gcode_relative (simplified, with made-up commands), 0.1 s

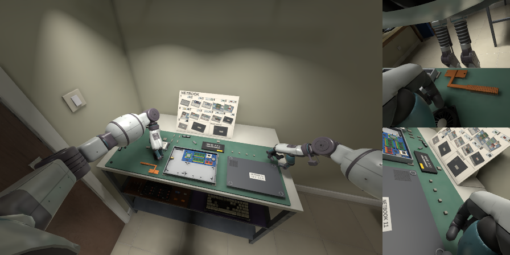R 692 -347 51, -5 6 -100, 66 75 1, 10, tips 24 37 133, 26 80 135, 9 54 93. L 615 349 17, -6 5 -100, 72 69 -1, 28, tips 24 -25 135, 24 -92 137, 9 -54 86. Base. Head 13 41. Camera 131 19 722, 74 17 -65, 22 -98 0

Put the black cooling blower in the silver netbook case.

T1 G91 G1 X0.0 Y0.0 Z0.0 A0.0 B0.0 C0.0 S10.0
T2 G91 G1 X0.1 Y-0.1 Z1.9 A0.0 B0.0 C0.0 S12.8
T2 M100 (thumb) -0.1 -1.2 -0.5
T2 M100 (middle) 0.0 0.0 -1.4
